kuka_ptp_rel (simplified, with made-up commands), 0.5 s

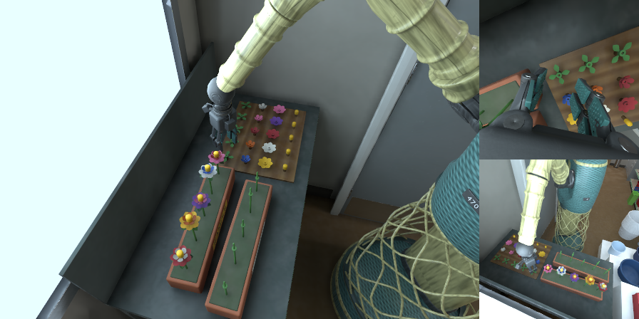R joints 132 14 -20 99 10 -32 32, 710 -511 119, 0 0 -100, -90 -43 0, 54. Torso joints 638. Base. Camera 808 222 912, -13 -62 -78, -97 22 -2

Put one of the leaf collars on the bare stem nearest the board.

PTP_REL {A1 -4.48, A2 0.39, A3 0.68, A4 -1.09, A5 3.29, A6 2.89, A7 4.11}
